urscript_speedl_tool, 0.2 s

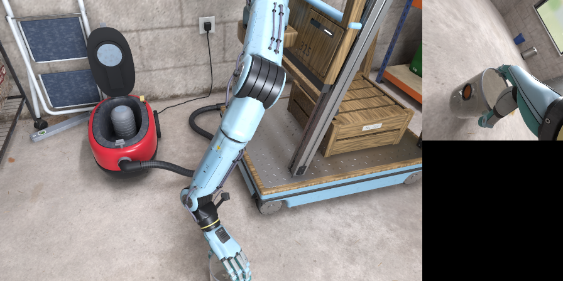R 47 872 437, -2 95 -30, 74 -19 -64, 96, tips 13 -15 120, 21 118 116, 4 115 119, -12 114 118, -28 111 98. Camera 989, 0 65 76, 100 0 0

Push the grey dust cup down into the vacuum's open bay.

speedl(in_tool([-0.020, 0.015, -0.082, 0.00, 0.00, 0.00]), a=5)
rq_move(0)
set_thumb([0.000, 0.016, 0.005])
set_index([-0.004, -0.016, 0.008])
set_middle([0.000, -0.015, 0.007])
set_ring([0.000, -0.007, 0.002])
set_little([0.000, -0.007, 0.004])
